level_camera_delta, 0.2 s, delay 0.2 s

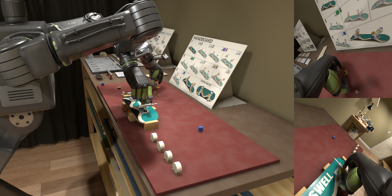R -21 346 841, 0 100 0, 56 0 -83, 7, tips 16 32 106, 18 62 107, 7 45 63, -10 43 56, -22 42 51. L 50 392 1189, 0 100 -1, -49 0 -87, 16, tips 17 -25 106, 17 -69 108, 6 -43 74, -10 -40 66, -21 -39 60. Base. Camera 425, 0 36 93, 100 1 0

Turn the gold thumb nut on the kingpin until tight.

R501501501500499501504t500497501i500502500m500500501r500500500l500500500 L501500500500500500499t500500500i500500500m500500499l500500500 B500500500
